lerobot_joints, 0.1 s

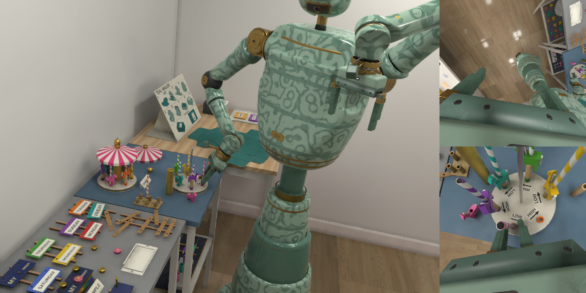R joints 12 52 -91 104 7 -82 -27, 192 -315 50, 44 -27 -86, -52 -85 0, 22. L joints 5 140 2 123 161 -83 47, 300 350 593, 0 0 -100, 0 -100 0, 110. Torso joints 555. Base. Camera 1250 880 948, -62 -66 -42, -76 65 11
{"right_j1.pos": 11.7, "right_j2.pos": 51.8, "right_j3.pos": -90.6, "right_j4.pos": 104.0, "right_j5.pos": 6.5, "right_j6.pos": -82.4, "right_j7.pos": -27.5, "right_grip.pos": 20, "left_j1.pos": 5.3, "left_j2.pos": 139.9, "left_j3.pos": 1.7, "left_j4.pos": 123.2, "left_j5.pos": 161.1, "left_j6.pos": -83.4, "left_j7.pos": 47.4, "left_grip.pos": 100, "t1.pos": 555.5, "forward.pos": 0.0, "left.pos": 0.0, "turn_left.pos": 0.0}

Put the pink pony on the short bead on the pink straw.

{"right_j1.pos": 11.4, "right_j2.pos": 55.5, "right_j3.pos": -89.1, "right_j4.pos": 111.8, "right_j5.pos": 9.1, "right_j6.pos": -87.0, "right_j7.pos": -28.1, "right_grip.pos": 20, "left_j1.pos": 5.3, "left_j2.pos": 139.9, "left_j3.pos": 1.7, "left_j4.pos": 123.3, "left_j5.pos": 161.1, "left_j6.pos": -83.4, "left_j7.pos": 47.4, "left_grip.pos": 100, "t1.pos": 555.5, "forward.pos": 0.1, "left.pos": 0.1, "turn_left.pos": 0.0}
